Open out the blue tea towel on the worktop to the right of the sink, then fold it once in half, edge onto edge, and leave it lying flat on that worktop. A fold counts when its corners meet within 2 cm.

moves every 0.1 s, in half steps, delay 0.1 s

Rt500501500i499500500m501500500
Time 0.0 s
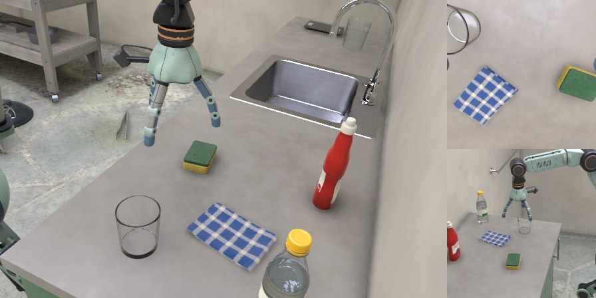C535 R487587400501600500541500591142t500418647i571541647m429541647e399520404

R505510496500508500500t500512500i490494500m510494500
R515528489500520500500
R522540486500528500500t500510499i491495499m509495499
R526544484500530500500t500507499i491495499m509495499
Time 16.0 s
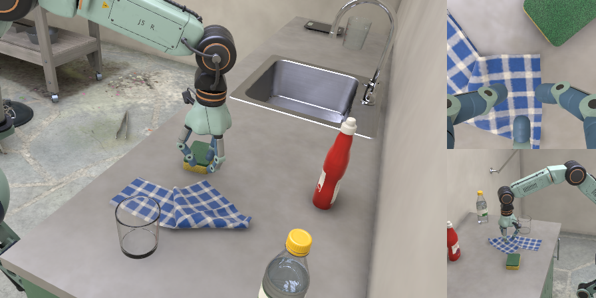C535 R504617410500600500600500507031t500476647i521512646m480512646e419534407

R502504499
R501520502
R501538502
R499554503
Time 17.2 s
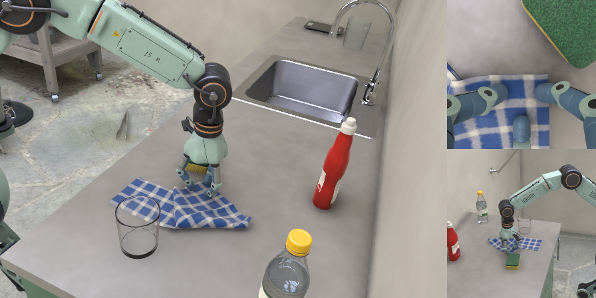C535 R504635410500600500600500507031t500476647i521512646m480512646e423539407

hold
Rt500505500i496498500m503498500
hold
Rt500505500i496498500
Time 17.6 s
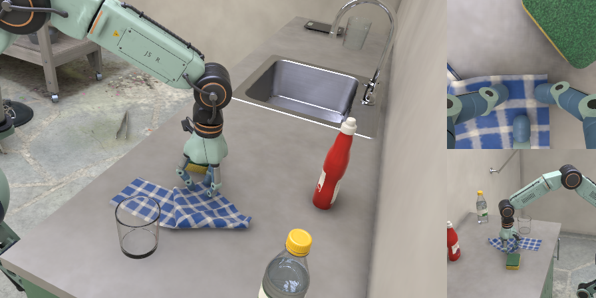C535 R504635410500600500600500507028t500478647i519511646m481511646e423539407

Rt500505500i496498500m503498500
Rt500505500i496498500m503498500
Rt500505500i496498500m503498500
Rt500505500i496497500m503498500
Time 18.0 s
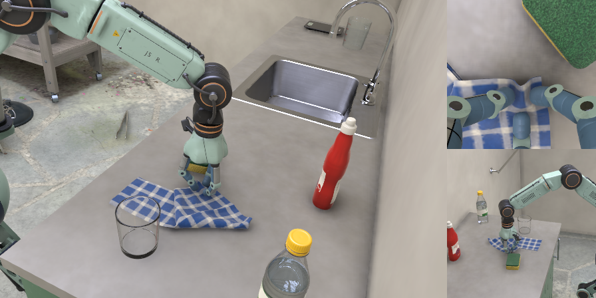C535 R504635410500600500600500507018t500485647i514509646m484509646e423539407

Rt500505500i496497500m504498500
Rt500505500i496497500
Rt500505500i496498500m504498500
Rt500505500i496498500m504498500
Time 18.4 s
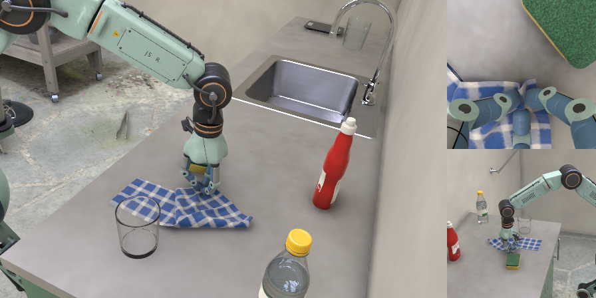C535 R504635410500600500600500507007t500491647i510506647m488507646e423539407

Rt500506500i495497500m504498500
Rt500506499m504497500
Rt500502499i496497499m505496500
Ri498498498m506496499
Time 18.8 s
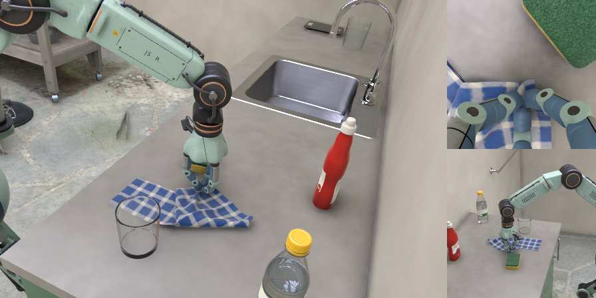C535 R504635410500600500600500507004t500493649i509506648m490507648e423539407

Rm507495498
Rt500505498i496497498m504497498
R500504500t500508496i491495496m508495495
Rt500511495i488493494m511493493
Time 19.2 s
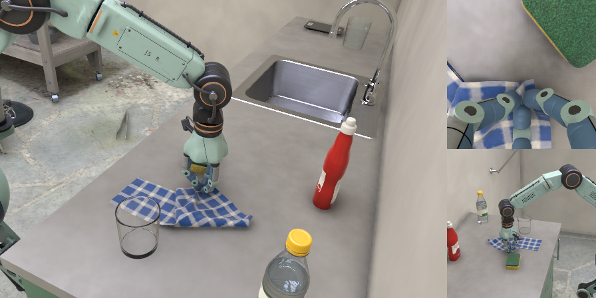C535 R504635410500600500600500507003t500492648i509505648m492505648e423539407

hold
hold
hold
hold
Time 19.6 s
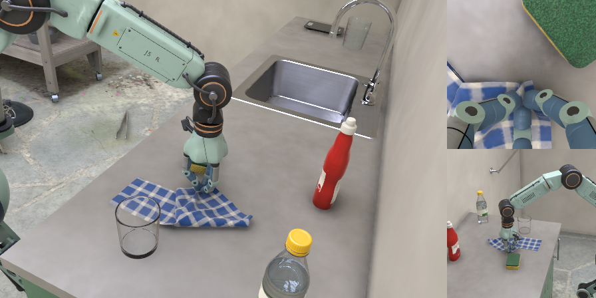C535 R504635410500600500600500507002t500492648i508505648m492506648e423539407

hold
hold
hold
hold
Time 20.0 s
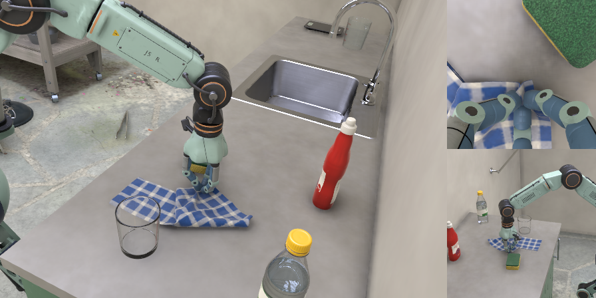C535 R504635410500600500600500507002t500492648i508505648m492506648e423539407

hold
hold
R500506500
hold
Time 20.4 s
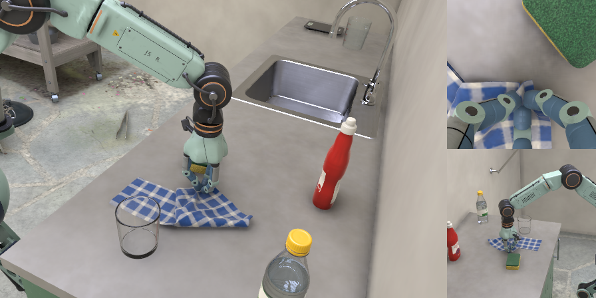C535 R504635410500600500600500507002t500492648i508505648m492506648e423539407

hold
hold
hold
R500488496
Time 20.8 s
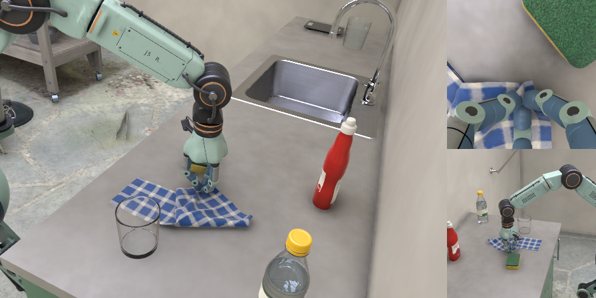C535 R504635410500600500600500507002t500493648i507505648m492506648e423539407

R502468488
R501452478
R500446470
R501448462
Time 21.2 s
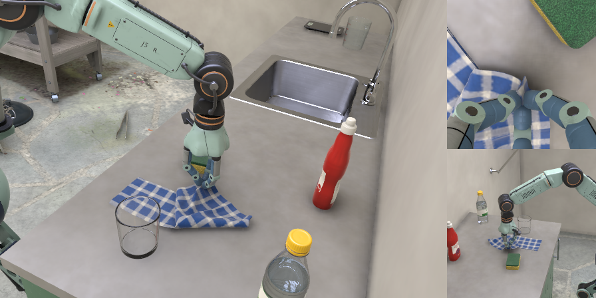C535 R504627407500600500600500507002t500493648i507506648m492506648e421537406

R503452457
R502456454
R501460452
R502462449
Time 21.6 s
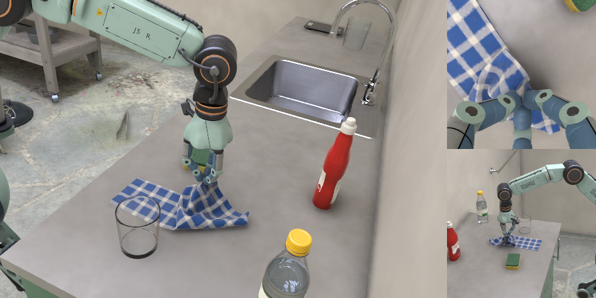C535 R504617397500600500600500507002t500493648i507506648m492506648e419535403

R503466446
R503474455
R502482469
R501490482
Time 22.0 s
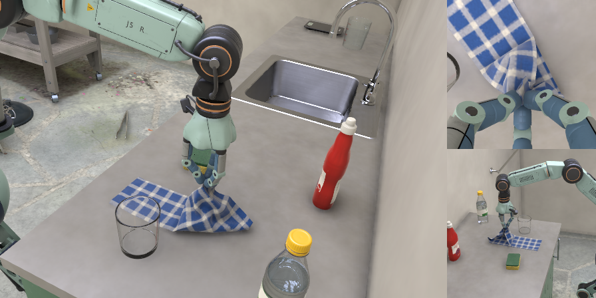C535 R504610387500600500600500507002t500493648i507506648m492506648e419535399

hold
hold
hold
hold
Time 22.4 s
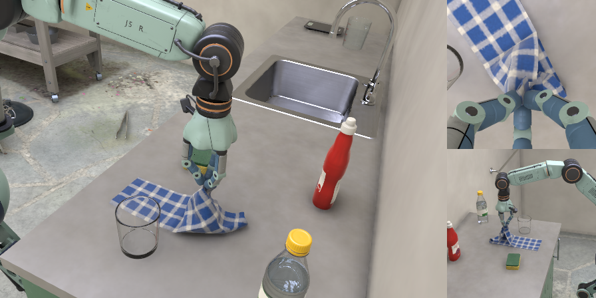C535 R504609385500600500600500507002t500493648i507506648m492506648e419535398

hold
hold
hold
hold
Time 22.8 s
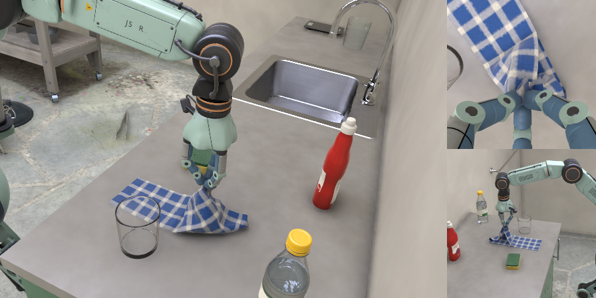C535 R504609385500600500600500507002t500493648i507506648m492506648e419535398

hold
hold
R503498481
R505494461
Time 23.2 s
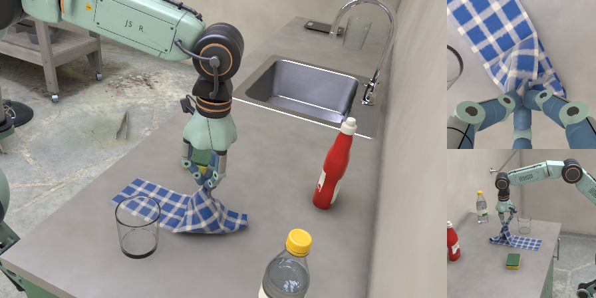C535 R504609385500600500600500507002t500493648i507506648m492506648e419535398

R507494445
R506496439
R507502436
R507508436
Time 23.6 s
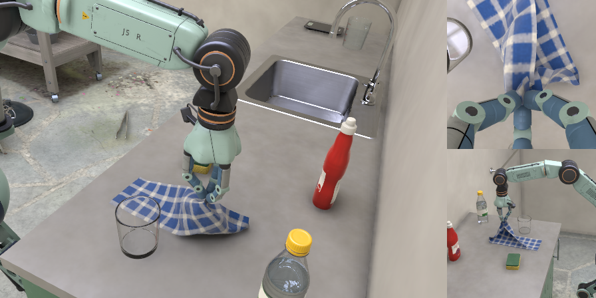C535 R506608372500600500600500507002t500493648i507506648m492506648e421538393

R509516440
R508524442
R508534447
R506540454
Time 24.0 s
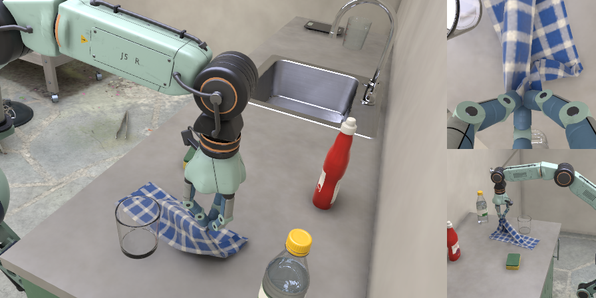C535 R507613359500600500600500507002t500493648i507506648m492506648e424544387

R505536465
R502530475
R503516486
hold
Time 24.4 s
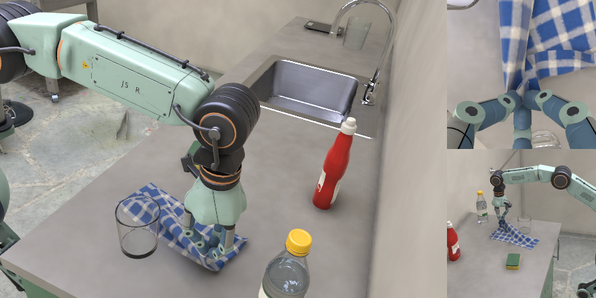C535 R508620352500600500600500507002t500493648i507506648m492506648e427550383

hold
hold
hold
R503508486
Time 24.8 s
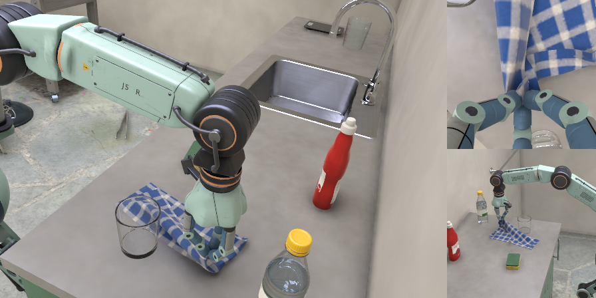C535 R508620352500600500600500507002t500493648i507506648m492506648e427550383

R503518471
R500526461
R499530457
R498534460
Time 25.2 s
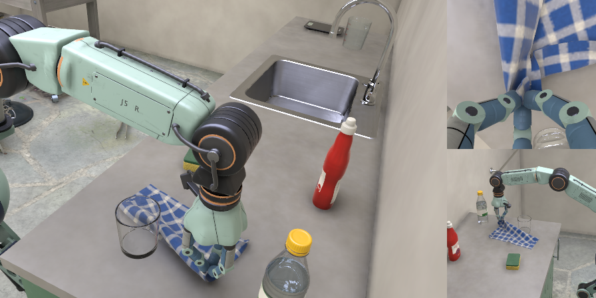C535 R508624345500600500600500507002t500493648i507506648m492506648e428554380

R495536463
R493532468
R494524476
R497514488
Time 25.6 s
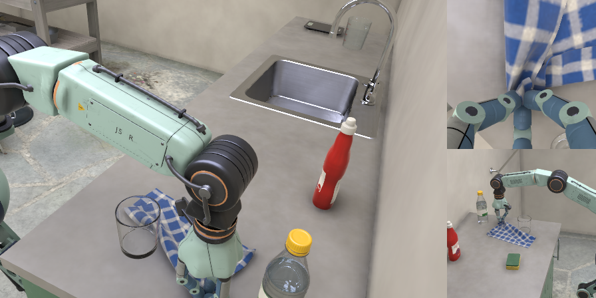C535 R507631337500600500600500507002t500493648i507506648m492506648e429558375

hold
R500500500
hold
hold
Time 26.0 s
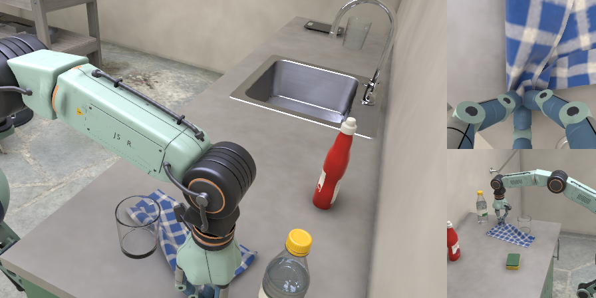C535 R507632336500600500600500507002t500493648i507506648m492506648e429559375

R500498500t500503497i496496496m504496496
Rt500489498i508503498m493503498
R500498500t500481499i516508499m485508499
Rt500480500i517509500m483509500
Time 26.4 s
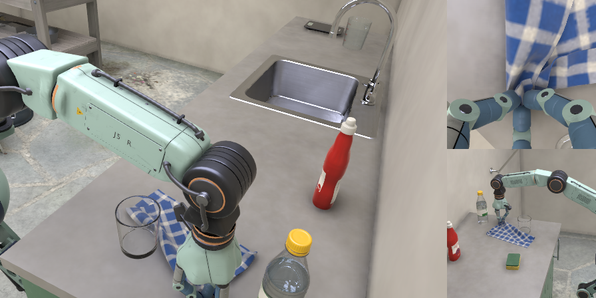C535 R507632336500600500600500507008t500487646i510506646m490506646e429559375

Rt500488500i512507501m488506501
Rt500496500i505503500m495503500
hold
R500498500
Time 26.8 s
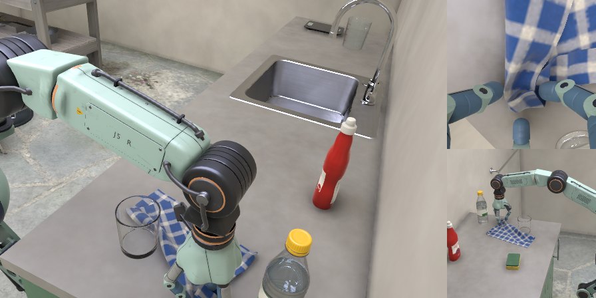C535 R507632336500600500600500507040t500472647i524514647m476514647e429559375

R500484500
R499466503
R495454519500510500500
R490450543500524500500
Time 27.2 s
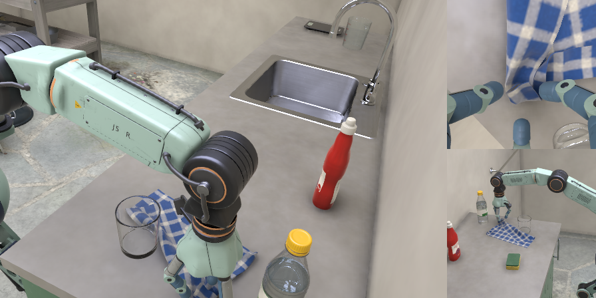C535 R507627337500600500600500506040t500472647i524514646m476514647e429558375

R485460565500538500500
R480474580500546500500
R479480587500550500500
R479482587501550502500
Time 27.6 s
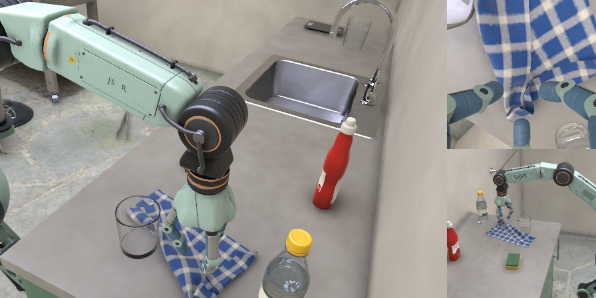C535 R503619352501600500597499476040t500472647i524514646m476514647e423546383

R480484585501550502500
R480484580500546500500
R483486566500538500500
R488490549503530501500
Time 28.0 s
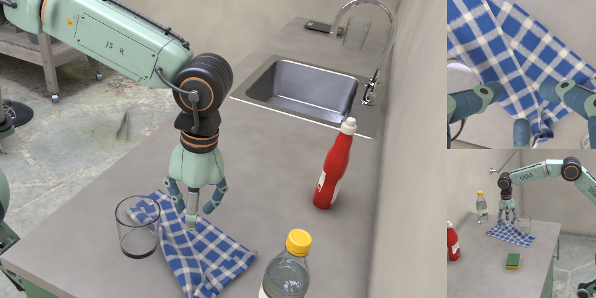C535 R499616371500600499582499443040t500472647i524514646m476514646e417535392

R494496527503518501500
R498498510
R501500502500500500500
R500500500
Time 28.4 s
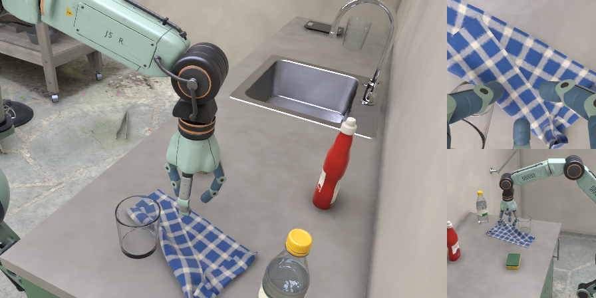C535 R498615376500600500575500434040t500472647i524514646m476514646e415532394

R499502498t500497500i503502500m497502500
R500518496t500489500i510506500m490505500
R501538491i509505500
R501558487
